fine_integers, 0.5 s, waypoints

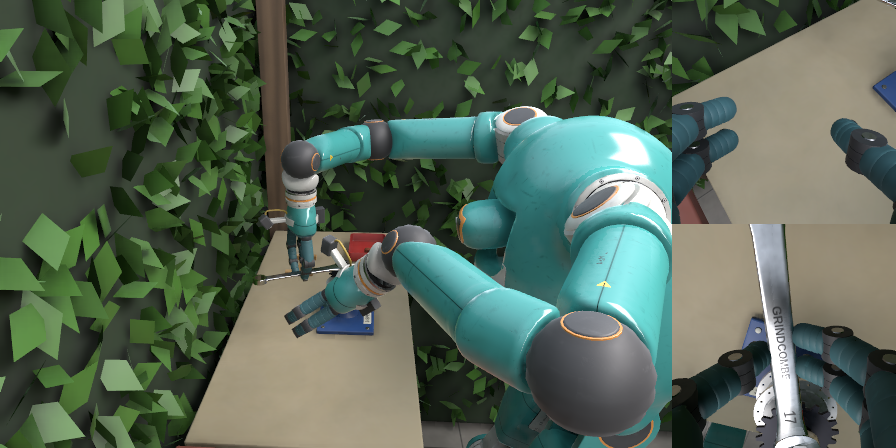R 487 -94 136, 2 -2 -100, 39 -92 3, 12, tips 0 -16 145, 12 13 146, -12 14 146. L 438 154 189, 58 -45 -68, -61 -79 0, 59, tips 0 39 145, 12 -38 146, -12 -38 147. Base. Camera 355 895 652, 6 -92 -39, -100 -6 -1
48689,-9396,13555,30548,6121,181,1173,0,-1558,14526,1151,1266,14620,-1152,1385,14639,43775,15352,18886,25185,-8536,11054,5948,0,3897,14533,1152,-3765,14636,-1151,-3758,14684,0,0,0

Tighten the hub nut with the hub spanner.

49428,-11401,13620,30964,3006,125,0,0,521,13567,1152,-176,14047,-1151,-243,13948,43795,15317,18883,25188,-8540,11058,5968,0,3852,14531,1152,-3738,14638,-1152,-3728,14683,3,8,1
